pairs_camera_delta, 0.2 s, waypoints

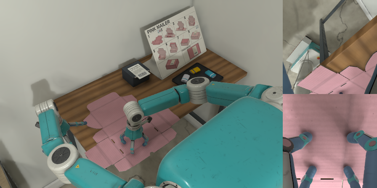R -33 226 1238, -1 72 70, -13 69 -71, 77, tips 0 -46 124, 44 0 123, 0 45 124, -44 0 123. L -328 198 1188, 15 64 76, -60 -55 58, 126, tips 0 104 100, 103 0 102, 0 -103 102, -103 0 101. Base. Camera 1841, -1 -72 -70

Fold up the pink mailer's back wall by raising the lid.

R: position x=+4 y=+7 z=+8 rotation rx=+5.4 ry=-2.7 rz=+2.7 grip=-29 thumb thumb_x=+0 thumb_y=+14 thumb_z=-3 index index_x=-20 index_y=+0 index_z=-4 middle middle_x=+0 middle_y=-20 middle_z=-4 ring ring_x=+20 ring_y=+0 ring_z=-5 | L: position x=+0 y=+0 z=+1 rotation rx=-0.1 ry=+0.0 rz=+0.0 thumb thumb_x=+0 thumb_y=+0 thumb_z=-1 index index_x=+2 index_y=+0 index_z=-3 middle middle_x=+0 middle_y=-2 middle_z=-3 ring ring_x=-2 ring_y=+0 ring_z=-3 | base forward=+0 left=+0 turn_left=+0.0
